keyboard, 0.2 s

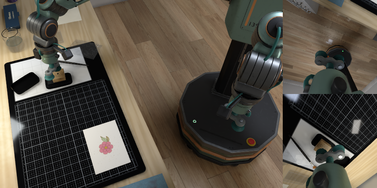R -302 706 617, -7 99 -10, -29 -11 -95, 40. L 237 597 365, -1 100 1, -47 -1 88, 40. Camera 784, 0 80 60, 100 0 0

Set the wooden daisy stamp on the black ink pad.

R> d12 r20 w7 k2 j7
